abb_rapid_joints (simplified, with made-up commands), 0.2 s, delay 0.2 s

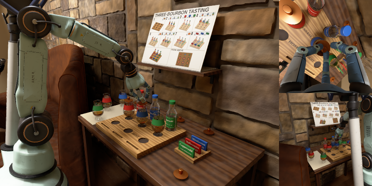R joints 12 -9 116 13 38 46, 442 -60 174, 44 2 -90, 38 -91 17, 20, tips 0 -16 146, 21 12 147, -12 9 145. Torso joints 157. Base. Camera -148 -773 486, 60 75 -29, 78 -63 -1
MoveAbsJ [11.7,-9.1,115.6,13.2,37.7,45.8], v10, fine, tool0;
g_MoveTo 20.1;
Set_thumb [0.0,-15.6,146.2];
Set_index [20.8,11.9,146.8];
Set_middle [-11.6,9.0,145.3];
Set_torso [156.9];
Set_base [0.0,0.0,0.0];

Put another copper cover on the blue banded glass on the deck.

MoveAbsJ [13.7,-8.0,115.6,19.2,38.7,40.5], v150, fine, tool0;
g_MoveTo 5.6;
Set_thumb [0.0,-11.1,144.7];
Set_index [21.2,12.6,146.8];
Set_middle [-7.6,3.3,143.0];
